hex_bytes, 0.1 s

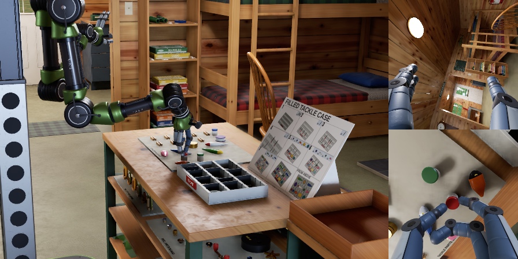R -36 673 2167, -1 100 -3, -52 -3 -86, 1, tips 0 -20 146, 12 18 147, -12 -22 97. L -421 285 2962, 35 -29 89, 10 96 27, 126, tips 0 75 145, 12 -74 147, -12 -74 147. Base. Camera 718, 0 26 97, 100 -1 0

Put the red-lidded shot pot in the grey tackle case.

7FA7FD7ED800800800FFD800800800800800800800800800800800800800800800000800800800800800800800800800800800800
